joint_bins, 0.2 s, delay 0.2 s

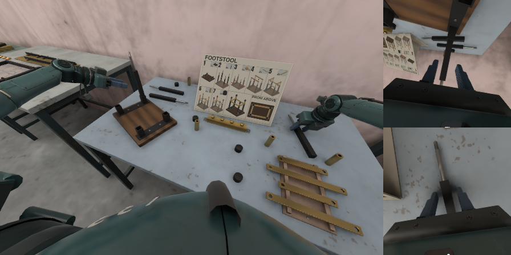R joints 87 45 -111 51 102 -52 4, 636 -430 20, 33 1 -94, 2 -100 0, 46. L joints 81 64 -84 57 137 -50 117, 637 454 177, 68 -50 -54, 59 81 0, 42. Torso joints 275. Base. Head 10 46. Camera 109 14 484, 68 12 -72, 17 -98 0

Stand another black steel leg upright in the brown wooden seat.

129 128 128 128 128 127 128 13 129 128 128 128 127 128 129 98 127 128 128 128 128 128
